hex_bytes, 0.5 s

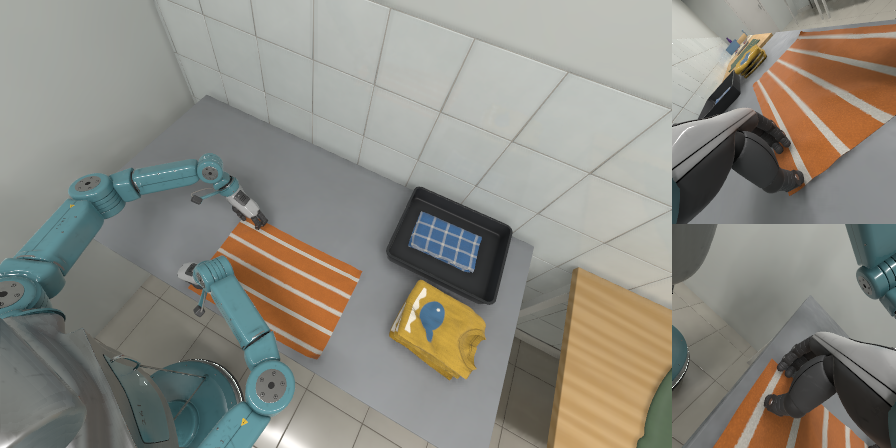R -328 895 269, 1 100 0, -89 1 45, 40, tips 15 19 124, 22 74 125, 4 75 125. L -213 894 482, -1 100 1, -89 -2 45, 40, tips 15 -20 124, 21 -74 125, 4 -74 125. Base. Camera 1692, 6 88 47, 100 -7 0

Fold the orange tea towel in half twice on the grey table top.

80180484C800800800965800800800800800800800800800806800852800800800965800800800800800800800800800800800800
